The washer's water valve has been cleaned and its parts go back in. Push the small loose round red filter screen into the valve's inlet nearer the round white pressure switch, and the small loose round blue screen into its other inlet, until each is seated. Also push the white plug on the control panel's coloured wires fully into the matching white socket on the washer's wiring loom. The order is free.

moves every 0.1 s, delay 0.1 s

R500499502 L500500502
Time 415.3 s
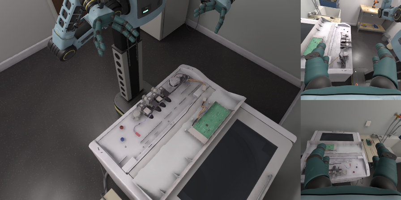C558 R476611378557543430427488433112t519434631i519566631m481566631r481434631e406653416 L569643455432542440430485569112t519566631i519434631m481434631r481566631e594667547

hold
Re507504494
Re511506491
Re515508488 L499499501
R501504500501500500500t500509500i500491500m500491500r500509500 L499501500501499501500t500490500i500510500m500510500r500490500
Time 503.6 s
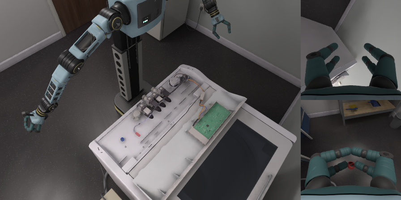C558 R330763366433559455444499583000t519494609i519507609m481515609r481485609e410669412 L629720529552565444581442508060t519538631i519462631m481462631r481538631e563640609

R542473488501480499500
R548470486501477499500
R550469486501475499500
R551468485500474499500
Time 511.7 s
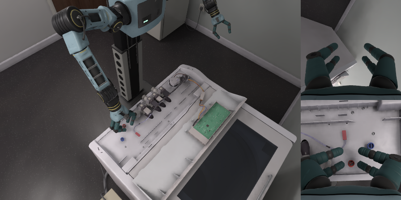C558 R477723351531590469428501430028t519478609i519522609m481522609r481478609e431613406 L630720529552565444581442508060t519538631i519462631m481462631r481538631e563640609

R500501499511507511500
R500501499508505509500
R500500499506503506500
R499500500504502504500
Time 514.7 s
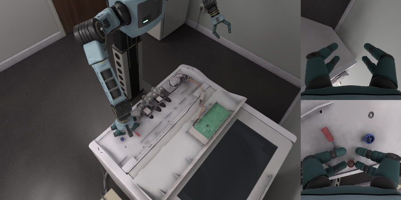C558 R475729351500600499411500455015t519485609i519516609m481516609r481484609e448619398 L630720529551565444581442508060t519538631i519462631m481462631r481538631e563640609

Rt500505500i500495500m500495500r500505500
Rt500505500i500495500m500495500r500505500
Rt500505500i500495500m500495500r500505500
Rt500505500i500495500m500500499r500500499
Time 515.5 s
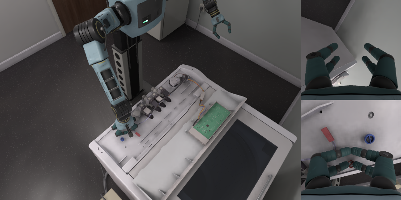C558 R475729351500600499411500455000t519493609i519507609m481511610r481488610e448619398 L630720529551565444581442508060t519538631i519462631m481462631r481538631e563640609

Rt500501499i500498498m500495497r500505497
Rt500502499i500498498m500494497r500506497
Rm500494496r500506496
R499497501499500499500t500501500i500500499m500496498r500504498
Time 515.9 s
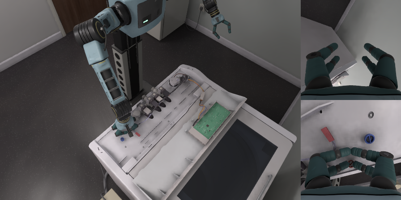C558 R475729351500600499411500455000t519494608i519507608m481511610r481488610e448619398 L630720529551565444581442508060t519538631i519462631m481462631r481538631e563640609

R499493501498500498500
R499489502495499496500
R499489503491497494500
R499491503487496492500r500504497
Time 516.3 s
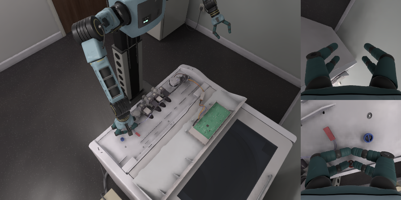C558 R475727351503600496411500455000t519494608i519508608m481511610r481488610e446618399 L630720529551565444581442508060t519538631i519462631m481462631r481538631e563640609

R499492504484494490500
R499492505482494488500
R499491506481493487500
R498491506480493486500
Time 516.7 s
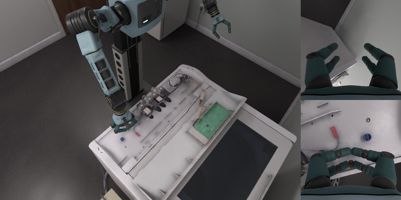C558 R475724351514597478414501449000t519494608i519508608m481511610r481488610e442612403 L630720529551565444581442508060t519538631i519462631m481462631r481538631e563640609

R498491505480493486500
R498492505480494486500
R499492505481494486500e500495504
R499492504482494488500e493500502
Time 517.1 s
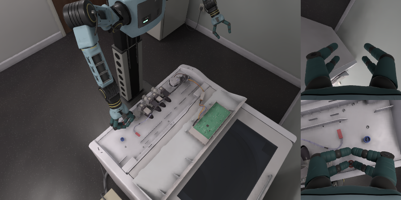C558 R475721353530586459418502442000t519494608i519508608m481512610r481489610e440607407 L630720529552565444581442508060t519538631i519462631m481462631r481538631e563640609

R499493503485495490500e484504501
R498495503488496492500e480507501
R498497502491498494500e481507500
R499498502494498496500
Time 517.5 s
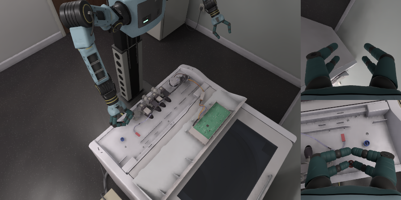C558 R475719353543574447422500437000t519494608i519508608m481512610r481489610e435608408 L630720529551565444581442508060t519538631i519462631m481462631r481538631e563640609

hold
R500499501498499499500
hold
hold
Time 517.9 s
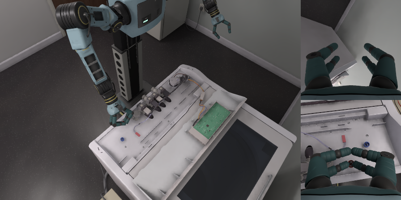C558 R475718353544571446423500436000t519494608i519508608m481512610r481489610e434609408 L630720529551565444581442508060t519538631i519462631m481462631r481538631e563640609

hold
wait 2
R498495508497498497500
R498491516494496494500
R498490525491494490500
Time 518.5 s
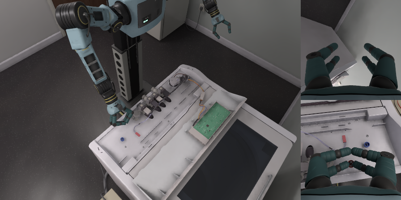C558 R475718354546570445423500436000t519494608i519508608m481512610r481489610e433609408 L630720529551565444581442508060t519538631i519462631m481462631r481538631e563640609

R499492530488492487500
R501495533486490485500
R502496534485489484500
R502497535484490483500
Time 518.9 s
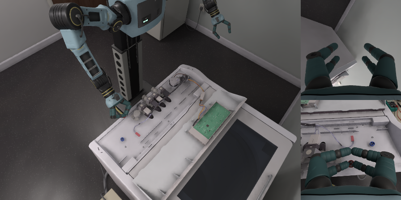C558 R476715365562552441431500428000t519494608i519508608m481512610r481489610e425613410 L630720529551565444581442508060t519538631i519462631m481462631r481538631e563640609

R501498535485491483500
R500500534484493482500
R499502533485494481500
R498504533485496480500
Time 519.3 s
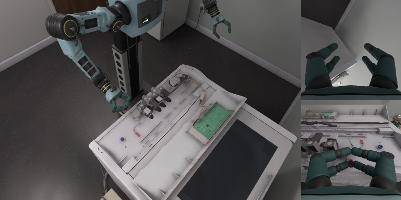C558 R477714374573532440437500423000t519494608i519508608m481512610r481489610e420620408 L630720529551565444581442508060t519538631i519462631m481462631r481538631e563640609

R498505532485497480500
R498506532485498479500
R499506532485498480500
R501505533485498480500
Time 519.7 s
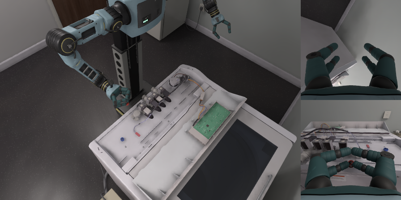C558 R477715386580501440439500420000t519494608i519508608m481512610r481489610e412642407 L629720529551565444581442508060t519538631i519462631m481462631r481538631e563640609

R505504534485499480500
R515502537485500480500
R525501539485502481500
R533499541485504481500
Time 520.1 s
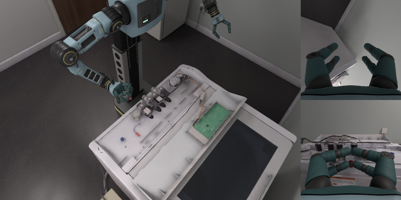C558 R479715396578477442440500420000t519494608i519508608m481512610r481489610e409657410 L629720529551565444581442508060t519538631i519462631m481462631r481538631e563640609

R536498541485505481500
R537498541485505481500
R536498540485504482500
R532498535487504484500
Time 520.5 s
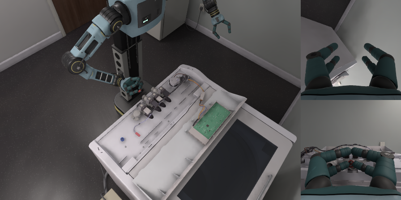C558 R491714409567451444435500424000t519494608i519508608m481512610r481489610e410679418 L630720529551565444581442508060t519538631i519462631m481462631r481538631e563640609

R526499529489503487500
R518499520493502491500
R512499514495501494500
R507499508
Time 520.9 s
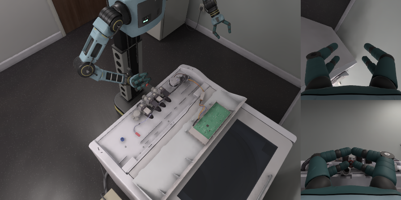C558 R499714418556436448432500426000t519494608i519508608m481512610r481489610e417695426 L630720529551565444581442508060t519538631i519462631m481462631r481538631e563640609

R504500505498500498500
R502500503
R501500502499500499500
hold
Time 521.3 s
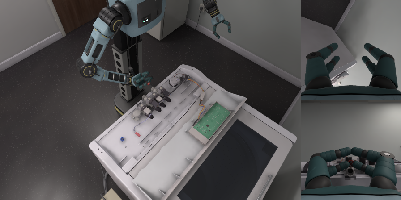C558 R501714420555433449432500427000t519494608i519508608m481512610r481489610e419698427 L630720529551565444581442508060t519538631i519462631m481462631r481538631e563640609

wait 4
R499500499
hold
hold
R501508498
R503515497
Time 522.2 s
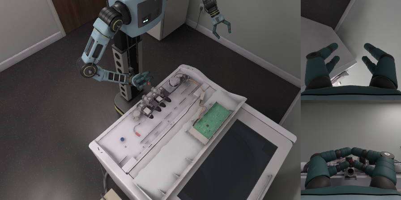C558 R501714420555433450432500427000t519494608i519508608m481512610r481489610e419698427 L630720529551565444581442508060t519538631i519462631m481462631r481538631e563640609

R504518496
R505516496
R504511496
R503506497
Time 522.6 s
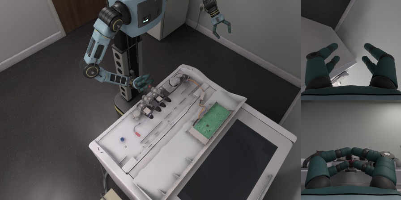C558 R502719419554433450432500427000t519494608i519508608m481512610r481489610e422701429 L630720529551565444581442508060t519538631i519462631m481462631r481538631e563640609

R502503497
hold
R501500499
hold
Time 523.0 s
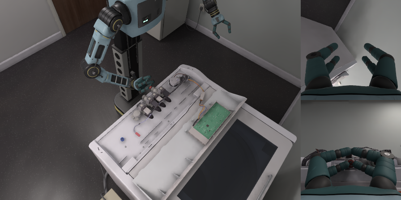C558 R503720418554433450432500427000t519494608i519508608m481512610r481489610e423702429 L630720529551565444581442508060t519538631i519462631m481462631r481538631e563640609

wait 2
R500500499
R501499499
R502499498
R502499498
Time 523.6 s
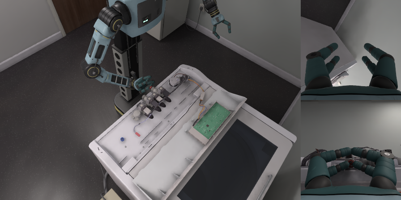C558 R504720417554433450432500427000t519494608i519508608m481512610r481489610e423702429 L630720529551565444581442508060t519538631i519462631m481462631r481538631e563640609

R501500498
hold
R500500499
hold
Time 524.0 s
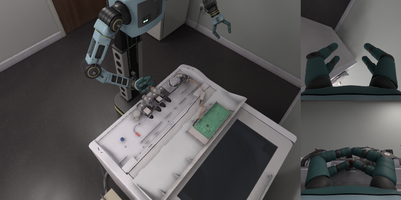C558 R505720417554433449432500427000t519494608i519508608m481512610r481489610e424702429 L630720529551565444581442508060t519538631i519462631m481462631r481538631e563640609

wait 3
R500500500
hold
hold
R501500499
R501500498
R501500498
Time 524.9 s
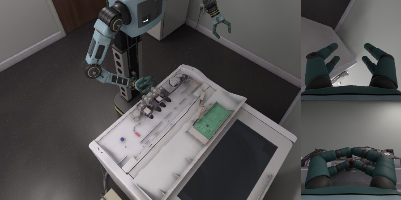C558 R505720417554433449432500427000t519494608i519508608m481512610r481489610e424702429 L630720529551565444581442508060t519538631i519462631m481462631r481538631e563640609

R501500498
R501500498
hold
R501500499
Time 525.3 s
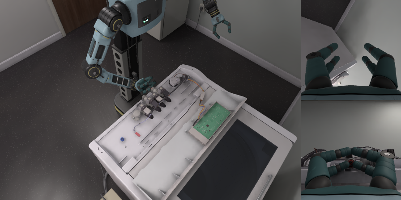C558 R506720416554433449432500427000t519494608i519508608m481512610r481489610e424702429 L630720529551565444581442508060t519538631i519462631m481462631r481538631e563640609

hold
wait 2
Rt500500499
Rt500497500i500501500m500498498r500502498
R500499499t500493501i500506501m500502499r500497499
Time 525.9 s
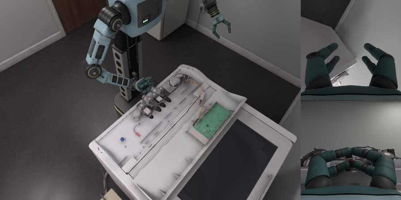C558 R506720416554433449432500427000t519494608i519508608m481511610r481489610e425702429 L629720529552565444581442508060t519538631i519462631m481462631r481538631e563640609

Rt500490501i500509501m500505499r500495499
Rm500506499r500494500
Rm500506500r500494501
Rm500505501
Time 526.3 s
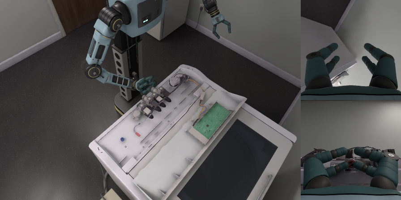C558 R506720416555433449432500427014t519485609i519515609m481514608r481486608e425702429 L630720529551565444581442508060t519538631i519462631m481462631r481538631e563640609

Rm500504501r500499501
hold
R497500501m500501501r500501500
R495501502m500499500
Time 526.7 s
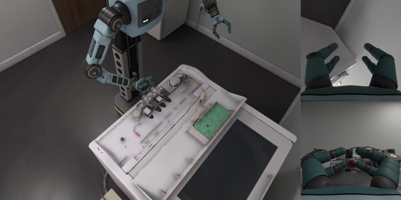C558 R506720416554433449432500427018t519483609i519517609m481519609r481482609e425702429 L630720529551565444581442508060t519538631i519462631m481462631r481538631e563640609

R494501503m500498500
R495500503
R496500502
hold
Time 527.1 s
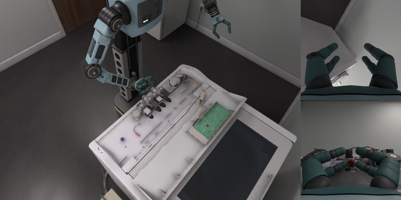C558 R505720416555433450432500427018t519483609i519517609m481517609r481483609e424702429 L630720529551565444581442508060t519538631i519462631m481462631r481538631e563640609

hold
hold
R488499504501499502500t500495500i500505500m500505500r500495500
R478498505503498504500
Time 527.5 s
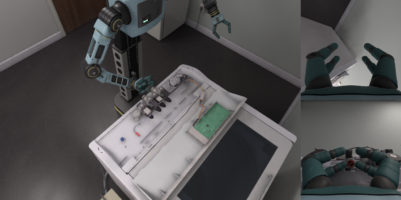C558 R504720417555433450432500427018t519483609i519517609m481517609r481483609e424702429 L630720529551565444581442508060t519538631i519462631m481462631r481538631e563640609

R469496495506495509500
R466494481509493513500
R466492470511491516500
R467492464512490518500
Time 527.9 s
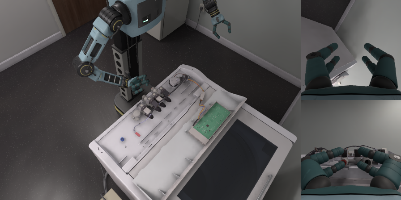C558 R494719413566446448438498422028t519478609i519522609m481522609r481478609e413689423 L630720529551565444581442508060t519538631i519462631m481462631r481538631e563640609

R467492462513490519500
R467492462513490519500
R467491462513491519500
R468491461512491519500
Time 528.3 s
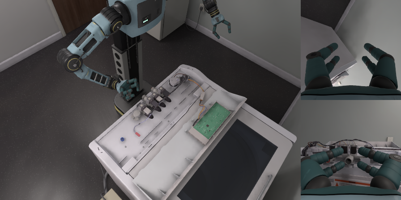C558 R484717401582469451448498415028t519478609i519522609m481522609r481478609e408665412 L630720529552565444581442508060t519538631i519462631m481462631r481538631e563640609

R472491459512492519500
R478492457512492520500
R487492454511494521500
R495493451510495522500e515442497
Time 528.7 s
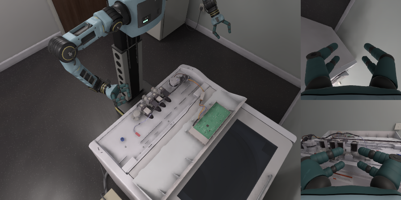C558 R476715387590495457457500410028t519478609i519522609m481522609r481478609e412643406 L629720529552565444581442508060t519538631i519462631m481462631r481538631e563640609

R500493449510496522500e515448501
R501494449510496523500e518453502
R501494449510497523500
R501496449510499523500
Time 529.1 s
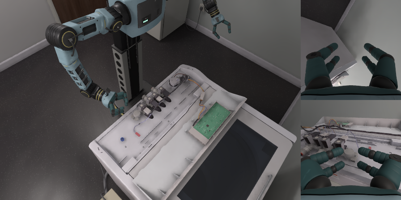C558 R476714373591519462462500408028t519478609i519522609m481522609r481478609e416630406 L630720529552565444581442508060t519538631i519462631m481462631r481538631e563640609

R501499450510504522500
R501503453510509520500
R500505455510513519500
R500507457510514518500
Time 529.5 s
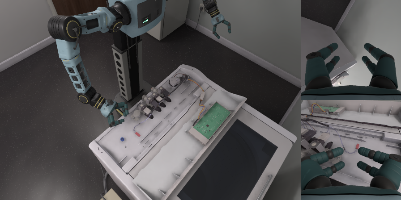C558 R476715357582544463458502409028t519478609i519522609m481522609r481478609e422621406 L630720529552565444581442508060t519538631i519462631m481462631r481538631e563640609

R500507457510515518500
R500508458510515518500
R500507463509514516500
R500506469507512513500
